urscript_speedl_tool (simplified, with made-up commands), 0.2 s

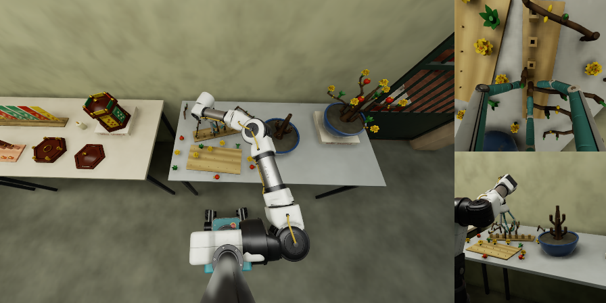R -66 967 611, 17 98 4, 23 -8 97, 35, tips 0 -24 199, 21 12 199, -21 12 199. Base. Head -3 65. Camera 1045, 0 91 41, 100 0 0

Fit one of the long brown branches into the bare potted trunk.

speedl(in_tool([0.007, -0.001, 0.035, 0.00, 0.00, 0.00]), a=5)
rq_move(206)
set_thumb([0.000, -0.009, 0.005])
set_index([0.015, 0.005, 0.008])
set_middle([-0.015, 0.005, 0.008])
set_base([0.000, 0.000, 0.00])
set_head([0.00, 0.00])
